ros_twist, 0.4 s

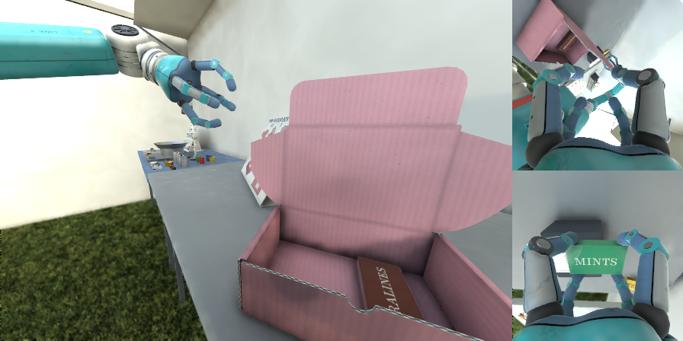R 356 -470 133, -3 -3 -100, 9 -100 3, 67, tips 0 -42 123, 41 0 123, 0 39 123, -38 0 123. L 483 135 265, -8 -88 -48, 99 -10 2, 52, tips 0 33 123, 33 0 123, 0 -33 123, -33 0 123. Base. Head 10 14. Camera 170 17 225, 95 17 -25, 18 -98 0

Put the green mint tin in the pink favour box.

right_twist: {linear: {x: -0.035, y: 0.227, z: 0.028}, angular: {x: -0.01, y: 0.00, z: 0.34}}
right_gripper: {position: 0.053}
right_thumb: {thumb_x: 0.000, thumb_y: 0.000, thumb_z: 0.000}
right_index: {index_x: 0.000, index_y: 0.000, index_z: 0.000}
right_middle: {middle_x: 0.000, middle_y: 0.000, middle_z: 0.000}
right_ring: {ring_x: 0.000, ring_y: 0.000, ring_z: 0.000}
left_twist: {linear: {x: 0.000, y: 0.000, z: 0.000}, angular: {x: 0.00, y: 0.00, z: 0.00}}
left_gripper: {position: 0.053}
left_thumb: {thumb_x: 0.000, thumb_y: 0.000, thumb_z: 0.000}
left_index: {index_x: 0.000, index_y: 0.000, index_z: 0.000}
left_middle: {middle_x: 0.000, middle_y: 0.000, middle_z: 0.000}
left_ring: {ring_x: 0.000, ring_y: 0.000, ring_z: 0.000}
cmd_vel: {linear: {x: 0.000, y: 0.000}, angular: {z: 0.000}}
head: {pan: 0.00, tilt: 0.00}
